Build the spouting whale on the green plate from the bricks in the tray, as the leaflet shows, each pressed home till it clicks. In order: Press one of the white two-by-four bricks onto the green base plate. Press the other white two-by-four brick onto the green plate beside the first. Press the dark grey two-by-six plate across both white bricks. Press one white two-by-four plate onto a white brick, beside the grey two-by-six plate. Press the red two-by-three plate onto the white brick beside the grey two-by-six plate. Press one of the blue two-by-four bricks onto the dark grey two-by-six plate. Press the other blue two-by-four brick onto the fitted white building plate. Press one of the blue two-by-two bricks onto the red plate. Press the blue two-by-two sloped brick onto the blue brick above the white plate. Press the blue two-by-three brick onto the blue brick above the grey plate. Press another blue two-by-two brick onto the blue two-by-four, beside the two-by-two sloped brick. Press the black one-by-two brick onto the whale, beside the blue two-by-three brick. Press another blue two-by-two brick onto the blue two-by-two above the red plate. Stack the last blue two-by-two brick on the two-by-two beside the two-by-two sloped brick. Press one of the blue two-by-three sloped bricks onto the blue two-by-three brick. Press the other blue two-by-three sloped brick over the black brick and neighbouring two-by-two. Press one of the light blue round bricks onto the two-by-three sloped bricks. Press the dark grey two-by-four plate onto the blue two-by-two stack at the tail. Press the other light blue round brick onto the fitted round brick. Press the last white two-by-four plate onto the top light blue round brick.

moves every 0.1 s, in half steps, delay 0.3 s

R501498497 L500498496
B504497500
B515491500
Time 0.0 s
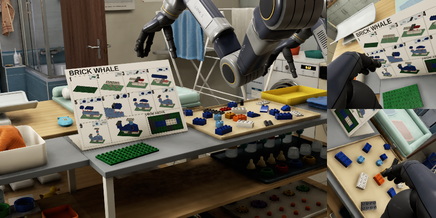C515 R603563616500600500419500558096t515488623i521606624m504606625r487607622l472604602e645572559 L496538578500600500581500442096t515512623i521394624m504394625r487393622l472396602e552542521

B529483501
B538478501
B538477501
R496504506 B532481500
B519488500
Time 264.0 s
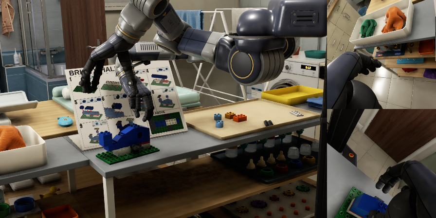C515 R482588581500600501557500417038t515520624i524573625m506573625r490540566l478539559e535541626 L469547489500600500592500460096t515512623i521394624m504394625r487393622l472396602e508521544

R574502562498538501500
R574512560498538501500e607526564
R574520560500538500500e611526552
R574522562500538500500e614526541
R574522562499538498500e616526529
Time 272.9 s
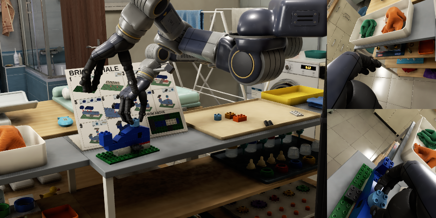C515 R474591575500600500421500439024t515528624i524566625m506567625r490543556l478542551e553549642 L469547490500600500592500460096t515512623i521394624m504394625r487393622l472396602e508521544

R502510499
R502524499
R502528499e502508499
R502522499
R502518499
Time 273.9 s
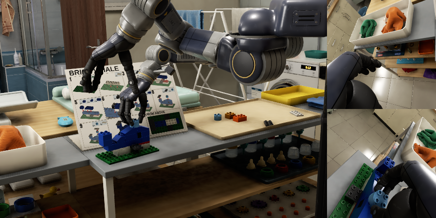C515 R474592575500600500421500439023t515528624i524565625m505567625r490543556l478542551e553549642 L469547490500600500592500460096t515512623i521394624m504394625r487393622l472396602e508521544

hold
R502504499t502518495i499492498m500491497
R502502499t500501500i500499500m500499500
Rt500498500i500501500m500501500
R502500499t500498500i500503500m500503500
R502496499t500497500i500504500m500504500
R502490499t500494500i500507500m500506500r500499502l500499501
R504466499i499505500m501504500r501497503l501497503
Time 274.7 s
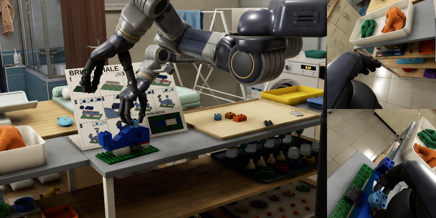C515 R474592575500600500421500439027t515525624i525566625m505568625r490543556l478542551e553549642 L469547489500600500592500461096t515512623i521394624m504394625r487393622l472396602e508521544

R504446499t500497500m501502500r500498506l501498505
R504458499m501500500r500499504
Rr500500503l500500502
R502498499r500500502l500501503
Rr500500502
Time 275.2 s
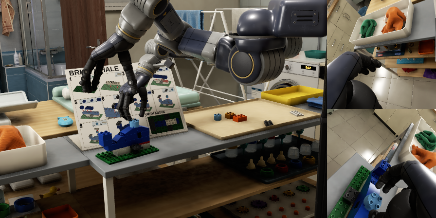C515 R474584575500600500421500439038t515520624i524573625m506574625r490540561l479539555e552545642 L469547489500600500592500460096t515512623i521394624m504394625r487393622l472396602e508521544

Rr500500502l500500501
Rt500497501i499505502m500496498r500500502
Rt500487502i497516503m499483487l501499500
Rt500476500i494525500m499471467r500500502
Rt501474498i495525497m500476458l500500501
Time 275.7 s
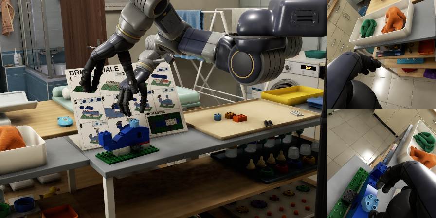C515 R474584575500600500421500439039t515519624i524574625m506573625r490540564l478539558e552545642 L469547490500600500592500460096t515512623i521394624m504394625r487393622l472396602e508521544

Rt500480497i494517496m501488465l500500502
Rm501498481
Rt500495499m500500492
Rm500500497
R504498500t500509501i500496501
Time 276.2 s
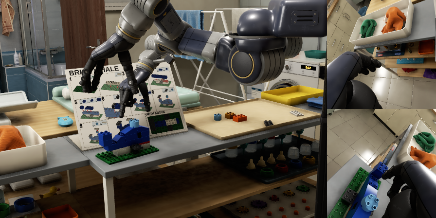C515 R474584575500600500421500439070t515489623i516605624m506544577r490540566l479539559e552545642 L469547490500600500592500460096t515512623i521394624m504394625r487393622l472396602e508521544

R528500511t500512502i500489502e523498517
R553502523500502500500t500513501i500488501e545502530
R575504536t500510497i500486496e568510539
R587506544500502500500t500510491i500489491e584516541
R589510550500504500500t501512484i501487483e596516539
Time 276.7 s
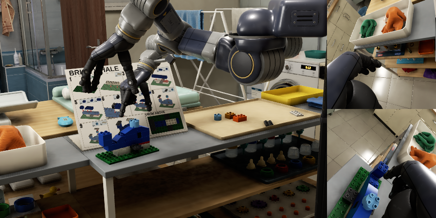C515 R480584578500600500420500439056t515499625i515595626m506544574r490540566l479539560e557545646 L469547489500600500592500460096t515512623i521394624m504394625r487393622l472396602e508521544

R589516554499504498500t501510485i501489486
R584522558499502498500t501512490i501490492
R581526562499502498500t499504497i499500501
R578528565500504500500t500510497i501494497m500500498r500500498l500500498e616520501
R575528568t500502499i500497498m500499500r499500500l501500500
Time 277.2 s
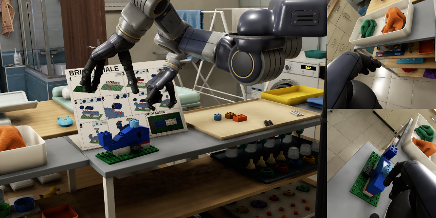C515 R503588592500600499419499442028t516516608i516575608m506544574r490540566l479539560e584551655 L469547490500600500592500460096t515512623i521394624m504394625r487393622l472396602e508521544

R570528572502502499500t501507498i502490496m500500498r500500498l500500499
R564528574501504497500t501498500i500500501m500500501r500500501l500500501
R560528580t500501500i500496500m500501500r500501500l500501500e589512471
R559528583499504498500t500498501i499503502m500500501r500500501l500500501e580508468
R553528585i500502501m500500501e565512467
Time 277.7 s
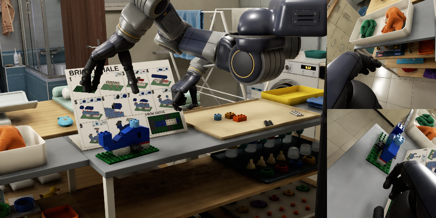C515 R521595609499600500417499444017t516524606i517568606m506543573r490540565l479539559e616557651 L469547490500600500592500460096t515512623i521394624m504394625r487393622l472396602e508521544

R549528586502502499500e551510470
R543526586502502499500e537504478
R537526582502504499500e523506483
R529524570e513506489
R522520554500502500500e504506494
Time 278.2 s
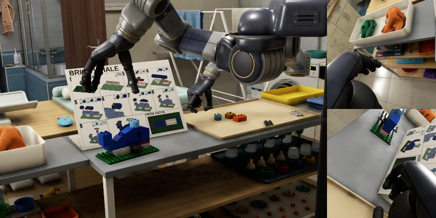C515 R536603632500600499415499447020t517523607i517571608m506544574r490540566l478539560e633560642 L469547490500600500592500460096t515512623i521394624m504394625r487393622l472396602e508521544

R513510529
R505502507
hold
hold
hold
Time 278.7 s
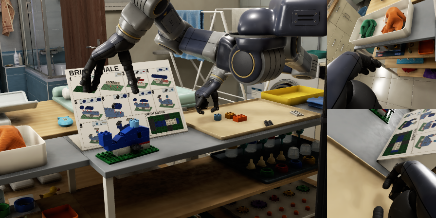C515 R542608647500600499414499448020t517522607i517571608m506544574r490540566l478539560e635562640 L469547490500600500592500460096t515512623i521394624m504394625r487393622l472396602e508521544

hold
R499498496
hold
hold
hold
B500501497
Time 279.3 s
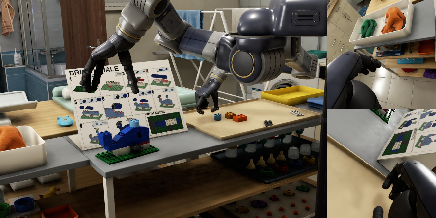C515 R541608647500600499414500448020t517522607i517571608m506544574r490540566l478539560e635561640 L469547490500600500592500460096t515512623i521394624m504394625r487393622l472396602e508521544

B501503488
B503506475
B504509461
B505512450
B506514441
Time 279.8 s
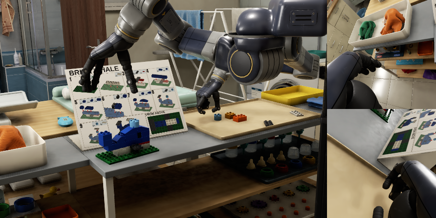C515 R545608648500600499413499452020t517522607i517571608m506544574r490540566l478539560e638561638 L467547493500600500590500457096t515512623i521394624m504394625r487393622l472396602e508521546

B506516434
R501498497 B507517428
B508517426
B508517426
B507517428
